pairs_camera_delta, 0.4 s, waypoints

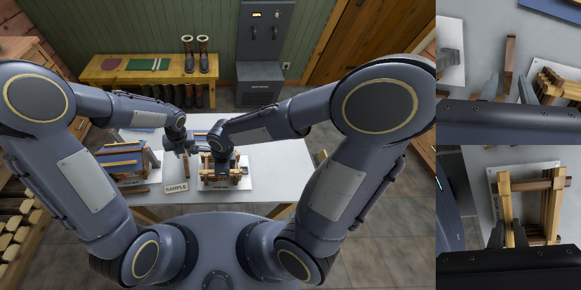R 12 98 641, 0 55 83, -2 -83 55, 16. L -140 39 702, 0 55 83, 98 -15 10, 35. Base. Camera 693, 0 -55 -83

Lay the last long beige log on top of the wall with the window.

R: position x=+1 y=+8 z=+13 grip=-16 | L: position x=-1 y=+19 z=+28 | base forward=+0 left=+0 turn_left=+0.0
